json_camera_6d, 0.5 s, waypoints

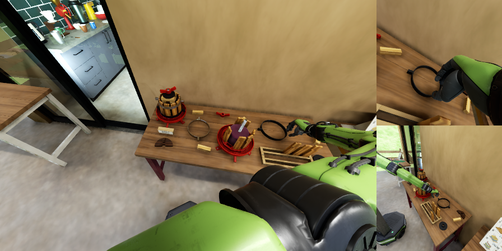R 616 38 757, 5 50 87, 26 -84 47, 26, tips 15 26 125, 24 67 125, 7 67 126, -10 41 66. Base. Head -23 53. Camera 805, 0 -61 -80
{"arm": {"position": [0.616, 0.038, 0.757], "rotation": [-0.964, -0.201, 0.173, 0.260, -0.844, 0.469], "gripper": 0.026, "thumb": [0.015, 0.026, 0.125], "index": [0.024, 0.067, 0.125], "middle": [0.007, 0.067, 0.126], "ring": [-0.010, 0.041, 0.066]}, "base": [0.000, 0.000, 0.000], "head": [-0.400, 0.919]}

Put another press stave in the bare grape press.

{"arm": {"position": [0.651, 0.078, 0.709], "rotation": [-0.993, -0.100, 0.066, 0.120, -0.784, 0.610], "gripper": 0.026, "thumb": [0.015, 0.026, 0.125], "index": [0.024, 0.068, 0.125], "middle": [0.007, 0.067, 0.126], "ring": [-0.010, 0.041, 0.066]}, "base": [0.000, 0.000, 0.000], "head": [-0.399, 0.920]}
